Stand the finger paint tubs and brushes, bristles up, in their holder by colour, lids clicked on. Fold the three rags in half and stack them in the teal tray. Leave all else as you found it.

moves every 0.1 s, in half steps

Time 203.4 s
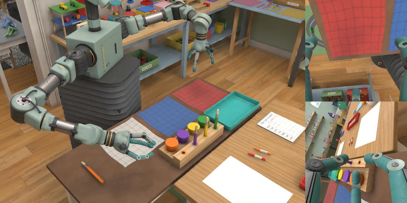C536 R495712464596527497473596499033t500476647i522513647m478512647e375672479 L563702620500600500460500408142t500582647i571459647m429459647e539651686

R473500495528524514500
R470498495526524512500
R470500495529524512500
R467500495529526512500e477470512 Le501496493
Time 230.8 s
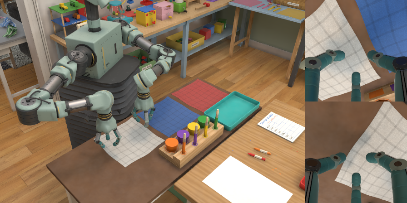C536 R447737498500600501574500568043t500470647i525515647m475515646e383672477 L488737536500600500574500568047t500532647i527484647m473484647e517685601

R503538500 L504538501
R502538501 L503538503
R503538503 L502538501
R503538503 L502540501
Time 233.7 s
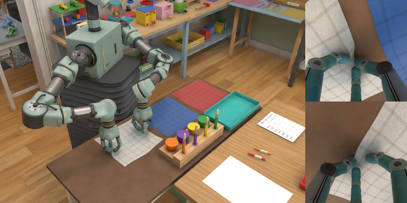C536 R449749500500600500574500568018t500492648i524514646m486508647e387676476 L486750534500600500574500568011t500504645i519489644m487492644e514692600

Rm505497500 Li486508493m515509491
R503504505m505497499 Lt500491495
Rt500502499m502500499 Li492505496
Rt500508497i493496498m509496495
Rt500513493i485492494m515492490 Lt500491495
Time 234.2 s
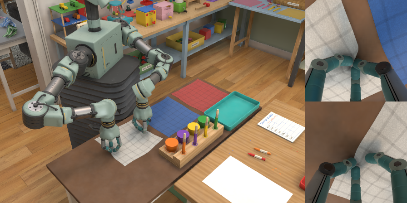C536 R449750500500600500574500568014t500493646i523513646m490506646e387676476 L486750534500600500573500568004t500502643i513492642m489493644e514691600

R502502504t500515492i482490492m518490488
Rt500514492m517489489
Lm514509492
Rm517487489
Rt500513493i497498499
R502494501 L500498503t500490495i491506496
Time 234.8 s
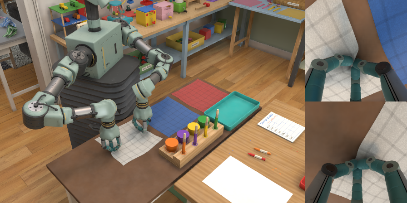C536 R449750500500600500573500568000t500497645i508505640m493507646e387676476 L486750534500600500573500568004t500502643i513492642m489493644e514691600

R502484501i496497498 L500486503
R502474501t500514492m518487488 L500476503i491506495
R503468503 L502468501t500489494i490507495m514509492
R503466503 L502468501i490507494
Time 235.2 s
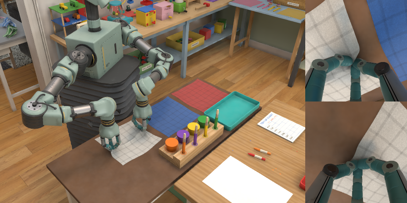C536 R449746500500600501574500568000t500499645i509506641m496506645e386675476 L486746534500600500574500568000t500501644i513492643m494495643e514689600

R503466503i495496497 L502466501m511508493
R503466500 L502466501t500488493i489507494
R503466500t500502502i506503506m500495502 L502466501
R504474501t500498501 L502474501m512509492
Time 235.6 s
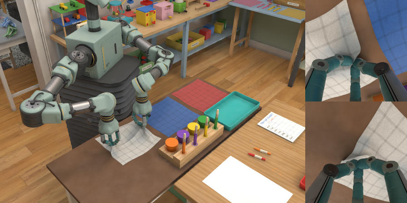C536 R449741500500600501573500568000t500498646i509506642m495508646e386674476 L486741534500600500574500568001t500501645i513492643m493494643e515685599

R503484503i504502505
Ri499499502
Ri497498500m503496498 L503500503
Rt500502499i496497500
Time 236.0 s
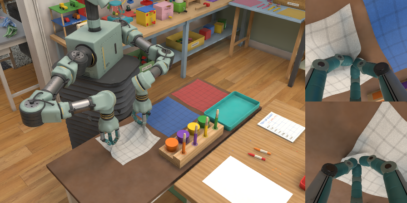C536 R449739500500600500573500568003t500494647i512507647m494505648e386673476 L486739534500600500574500568001t500501645i513492643m493494643e515684599

Ri495497500
Rt500496499i497498500m497500499 L502500501
R502500501500494500500t500488499i506503500m490504499 L502500501
R502500501500486500500t500484499i514508500m483509499
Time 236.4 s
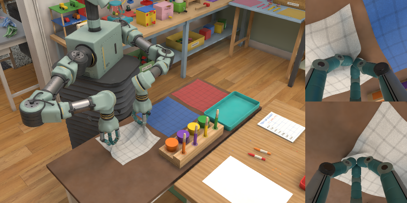C536 R449739500500600500573500568005t500489647i510505647m492505647e386673476 L486739534500600500574500568001t500501645i513492643m493494643e515684599

R502500501500476500500t500476500i521512500m478513500
R502500501500470500500t500473500i524514500m476514500
R502502501500464500500t500479500i519511500m481511500
R502502501500458500500
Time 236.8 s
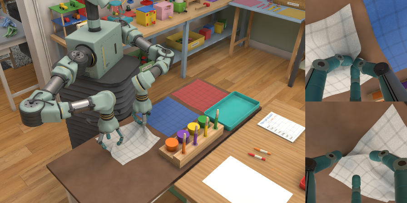C536 R449739500500600501561499579063t500459647i534520647m466520647e385673476 L485739534500600500574500568001t500501645i513492643m493494643e515684599

R502502501500456500500
R502502501500454500500
R500502503500456500500
R500502503499456502500
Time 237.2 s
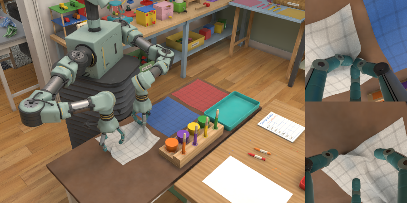C536 R449739500500600501538499592074t500455647i539522647m461523647e385673476 L485739534500600500574500568001t500501645i513492643m493494643e515684599

R500502503499456502500
R502502501500454500500
R500502500500454500500
R500502500500456500500
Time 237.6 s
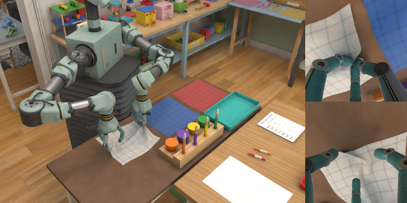C536 R448740500500600500512500599074t500455647i539522647m461523647e385673476 L486739534500600500574500568001t500501645i513492643m493494643e515684599

R500502503500456500500
R500502503500456500500
R500502503500454500500
R500502500500456500500
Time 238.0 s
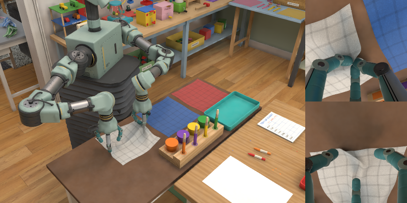C536 R448740500500600500486500599074t500455647i539522647m461523647e384673476 L485739534500600500574500568001t500501645i513492643m493494643e515684599

R502502501500456500500
R502502501500456500500
R500502503500454500500
R500502503500454500500
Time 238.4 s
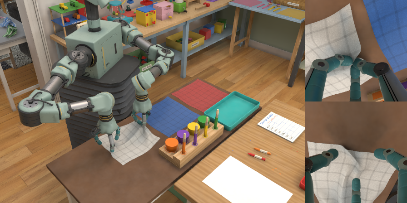C536 R448741500500600500460500592074t500455647i539522647m461523647e384673476 L486739534500600500574500568001t500501645i513492643m493494643e515684599

R499502502499456502500
R502502501499456502500
R502502501500456500500
R502502501500456500500
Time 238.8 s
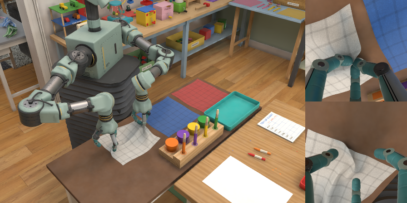C536 R447741500500600500437500578074t500455647i539522647m461523647e384673476 L485739534500600500574500568001t500501645i513492643m493494643e515684599

R500502500500456500500
R500502500500456500500
R500502500500454500500
R500502503500456500500
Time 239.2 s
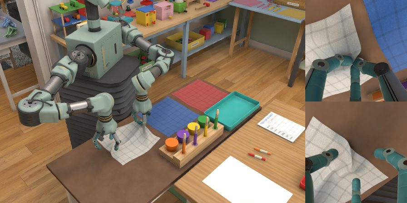C536 R447742500500600500419500558074t500455647i539522647m461523647e383673477 L485739534500600500574500568001t500501645i513492643m493494643e515684599

R500502503500456500500
R500502503500458500500
R500510500500464500500
R502518501500474500500
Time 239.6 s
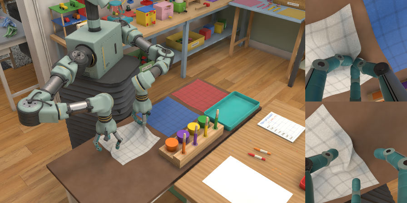C536 R446742500500600500407500536074t500455647i539522647m461523647e383673477 L485739534500600500574500568001t500501645i513492643m493494643e515684599

R502524501500484500500
R503522503
R502522501
R503520503
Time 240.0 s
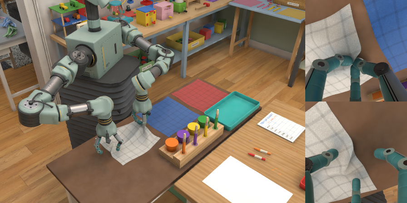C536 R446746500500600500404500529074t500455647i539522647m461523647e383674477 L486739534500600500574500568001t500501645i513492643m493494643e515684599

R503518503
R503516503
R503512500
R503510500
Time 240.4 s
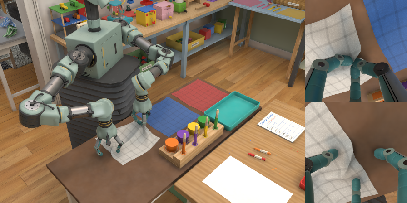C536 R446749500500600500404500529074t500455647i539522647m461523647e384675477 L485739534500600500574500568001t500501645i513492643m493494643e515684599

R503506500
R503506503
hold
Rm500499500
Ri499500500m500499500
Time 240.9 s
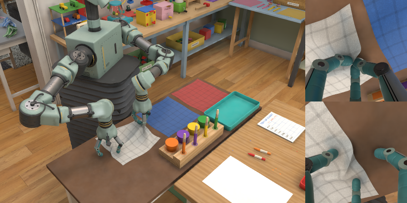C536 R446750500500600500404500530074t500455647i539522646m461523646e384675477 L485739534500600500574500568001t500501645i513492643m493494643e515684599

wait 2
Rt500505500i495498500m504497500
hold
R505506504t500505500
Rt500505500
R506506505t500506500i496497500
Rm500499501
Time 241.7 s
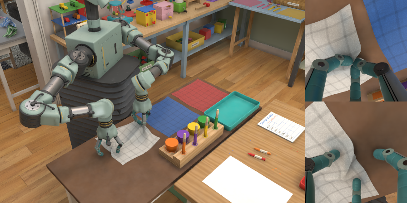C536 R447750500500600500404500530070t500459647i537522647m462524646e384675477 L485739534500600500574500568001t500501645i513492643m493494643e515684599

R506506505t500506499i496497500m499499500
Rt500506499i496497500
R506506505t500506499i496497500
Rt500505500
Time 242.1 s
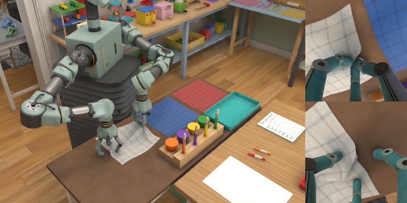C536 R447750501500600500404500530066t500465646i537521647m463524646e385675476 L485739534500600500574500568001t500501645i513492643m493494643e515684599

Rt500505500
R506506505500500500500
Rt500505500i499499500
R506506508t500505500
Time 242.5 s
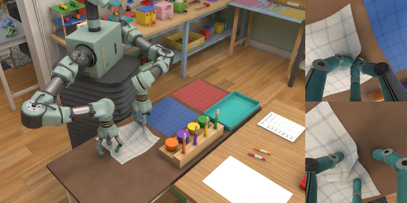C536 R447750501500600499405500530064t500467647i536521647m463524646e385676476 L485739534500600500574500568001t500501645i513492643m493494643e515684599

Rt500502500
R506506508t500508497i489493497m510492498
Rt500516494i477487493m520486495
Rt500522491i470483488m528481490
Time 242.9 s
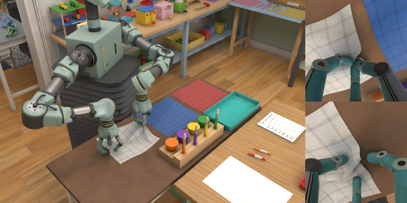C536 R448750502500600500404500530035t500479643i522513643m474516643e386676476 L485739534500600500574500568001t500501645i513492643m493494643e515684599

R506502502t500518493i477487490m524484491
R505500504t500513496i485491494m516490494
R506498505t500509498
Rt500509498i493495498m507496498
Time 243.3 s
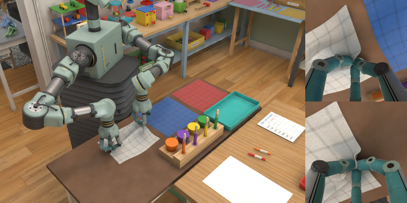C536 R448750502500600500404500530004t500491641i508505638m490506639e387676476 L485739534500600500574500568001t500501645i513492643m493494643e515684599

R505500504t500512496i490494496m510494496
R505500504t500515495i488492495m512492495
Rt500517493i486491493m514491493
R503502505i485490492m515490492
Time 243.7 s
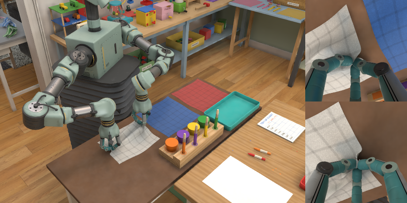C536 R448750502500600500405500530003t500493644i507507641m490508641e387676476 L485739534500600500574500568001t500501645i513492643m493494643e515684599

R503504505t500517491i485489490m516489490
Ri484488489
hold
Rt500516490m516488489
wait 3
R503492503 L502492501
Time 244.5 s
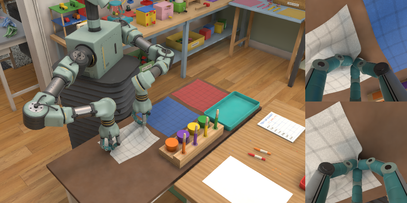C536 R449750502500600500405500530002t500494644i507508642m491508642e387677476 L485739534500600500574500568001t500501645i513492643m493494643e515684599

R503478503 L503482503
R503464503t500517490i484487488 L503474503
R502456501 L503470503
R502454501 L503470503
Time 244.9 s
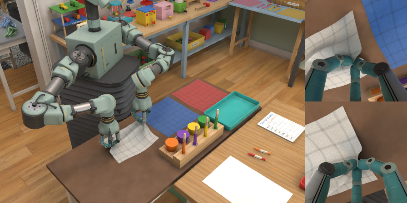C536 R449744502500600500404500530002t500494645i507508643m492507642e387675476 L486735534500600500574500568001t500501645i513492643m493494643e516681599

R502454501i483487487 L502472501
R502456501t500518489m516489489 L502472501
R502456501 L502472501
R502456501 L503472503
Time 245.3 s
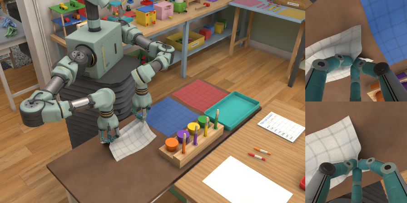C536 R448736502500600500404500530002t500494645i507508643m492507642e386673476 L486730534500600500574500568001t500501645i513492643m493494643e516678599

R504456501i483486487 L503472503
R503456503 L503470503
R504456501 L503470503
R502456501 L502472501
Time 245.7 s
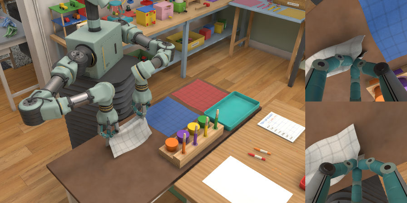C536 R448730502500600500404500530002t500494645i507508643m492507642e386672476 L486725534500600500573500568001t500501645i513492643m493494643e516674599

R503456500i482486486 L502472501
R502456501 L502474501
R504456501 L503472503
R503458503 L503474503
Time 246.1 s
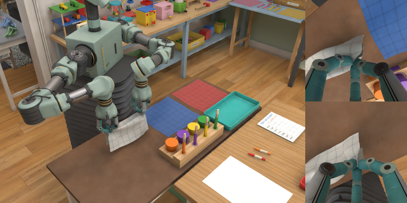C536 R448722502500600500405500530002t500494645i507508643m492507642e386671476 L486721534500600500574500568001t500501645i513492643m493494643e516671598

R504462501 L503476503
R503474503 L504484501
hold
hold
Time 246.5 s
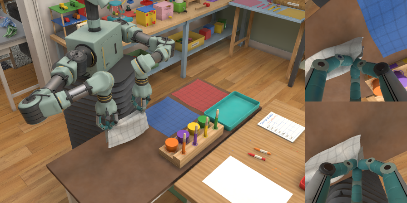C536 R448717502500600500404500530002t500494645i507508643m492507642e387670476 L486717534500600500574500568001t500501645i513492643m493494643e516668599

hold
hold
hold
hold
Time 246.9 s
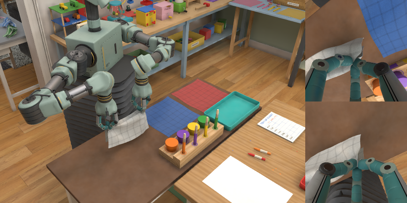C536 R448717502500600500404500530002t500494645i507508643m492507642e387670476 L486717534500600500574500568001t500501645i513492643m493494643e516668598

hold
hold
hold
hold
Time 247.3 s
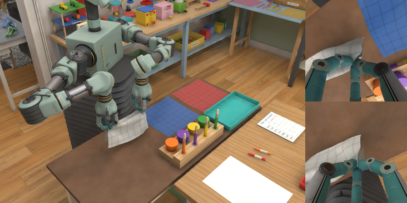C536 R448717502500600500404500530002t500494645i507508643m492507642e387670476 L486717534500600500574500568001t500501645i513492643m493494643e516668598

hold
hold
hold
hold
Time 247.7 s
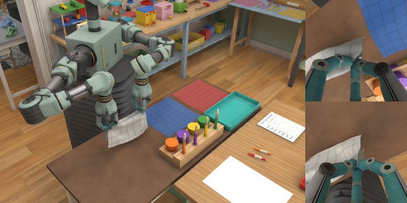C536 R448717502500600500404500530002t500494645i507508643m492507642e387670476 L486717534500600500574500568001t500501645i513492643m493494643e516668598

hold
hold
B502507495
B506520486
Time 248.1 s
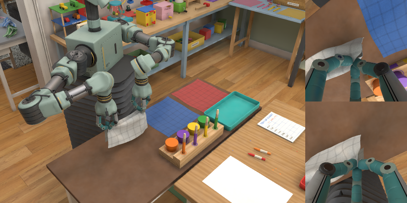C536 R448718503500600500405500530002t500494645i507508643m492507642e387670476 L486717534500600501574499567001t500501645i513492643m493494643e517668599

L503500505 B512536476
R512494511 B516548468
B519555463
B519556462
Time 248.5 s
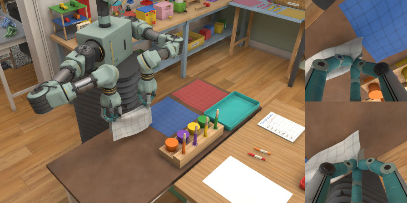C536 R453716517500600499408500538002t500494645i507508643m492507642e391670492 L493717546500600500580500561001t500501645i513492643m493494643e529669606

B517550465
B513539472
B508525482
hold
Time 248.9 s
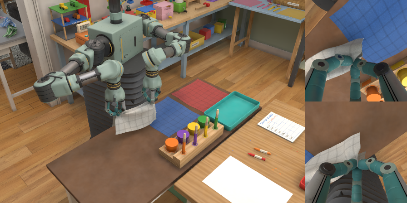C536 R456717526500600500411500545002t500494645i507508643m492507642e391670509 L498717551500600500584500555001t500501645i512492643m493494643e538668609

B500502498
B500500499
B501502498
B501504498
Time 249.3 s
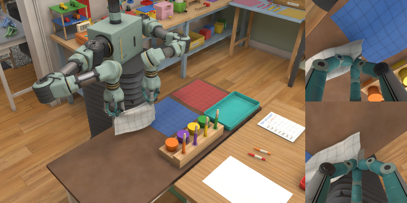C536 R454717525500600500411500545002t500494645i507508643m492507642e391670509 L496717551500600501584499554001t500501645i512492643m493494643e538668609

B501505498
B502506497
B502506496
B502507495
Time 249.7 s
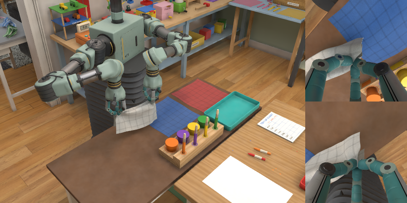C536 R456717527500600500411500546002t500494645i507508643m492507642e392670511 L498717552500600500584500554001t500501645i512492643m493494643e540668610

B502507495
B503508494
B503509494
B503510493
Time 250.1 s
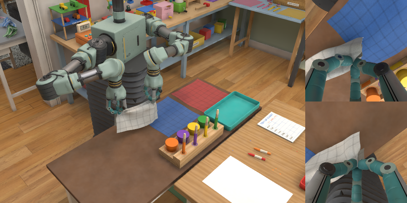C536 R457717529500600500412500547002t500494645i507508643m492507642e392670514 L500717554500600500585500552001t500501645i512492643m493494643e542668611

B503510493
B503510493
B503511493
B503511493
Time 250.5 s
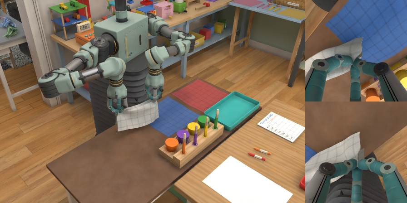C536 R458717532500600500413500549002t500494645i507508643m492507642e393670518 L501717555500600500586500551001t500501645i512492643m493494643e545668612

B504512493
B504511493
B504511492
B503511492
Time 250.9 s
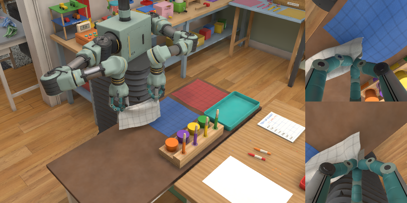C536 R459717535500600500414500551002t500494645i507508643m492507642e394670522 L503717557500600500587500549001t500501645i512492643m493494643e548668613

B503511493
B503511493
B503510493
B503510493
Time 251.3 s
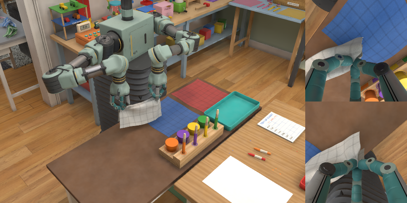C536 R460717538500600500415500553002t500494645i507508643m492507642e395670526 L505717559500600500588500547001t500501645i512492643m493494643e550668614

B503509494
B503509494
B503508495
B502508495
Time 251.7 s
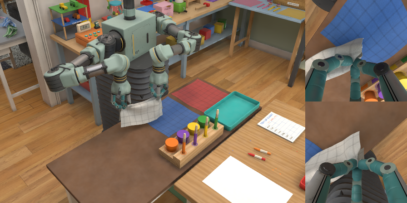C536 R461717540500600500416500554002t500494645i507508643m492507642e396670530 L506717560500600500589500546001t500501645i512492643m493494643e553668614

B502507496
B502506496
B502505497
B501504497
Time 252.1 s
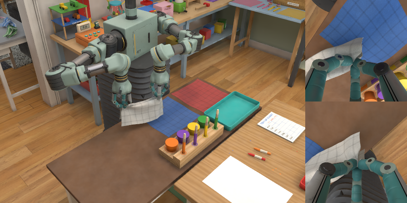C536 R462717541500600500416500555002t500494645i507508643m492507642e397670532 L507717561500600500589500545001t500501645i512492643m493494643e554668615

B501503498
hold
hold
hold
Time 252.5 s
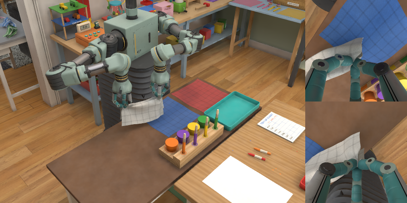C536 R462717541500600500417500555002t500494645i507508643m492507642e397670532 L507717562500600500590500545001t500501645i512492643m493494643e555668615

hold
hold
hold
hold
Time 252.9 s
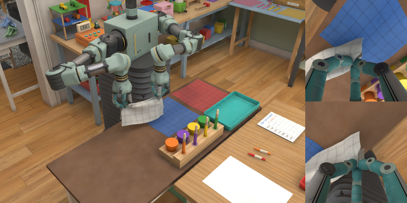C536 R462717541500600500417500555002t500494645i507508643m492507642e397670532 L507717562500600500590500545001t500501645i512492643m493494643e555668615

hold
hold
hold
hold
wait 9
